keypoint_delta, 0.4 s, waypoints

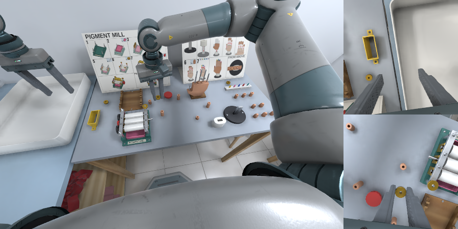R -66 405 391, 0 100 0, -93 0 -36, 24. L -489 351 371, 0 100 1, -99 0 -17, 80. Camera 499, 0 82 57, 100 0 0

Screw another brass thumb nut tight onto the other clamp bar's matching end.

R405479464471500501533501498 L500500500
